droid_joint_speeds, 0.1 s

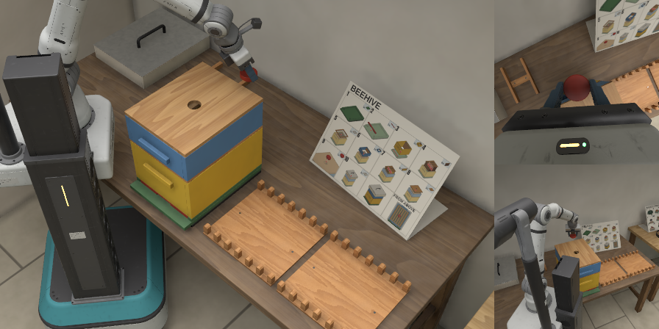R joints 99 15 107 19 37 -42, 20 -555 350, 14 -39 -91, -94 -35 0, 50. Torso joints 483. Base. Camera -1458 -378 1552, 68 -8 -73, -11 -99 0

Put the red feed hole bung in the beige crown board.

[0.34, -0.46, 0.53, 0.18, 0.04, -0.47, 0.63, 0.000, 0.000, 0.000, 0.00]
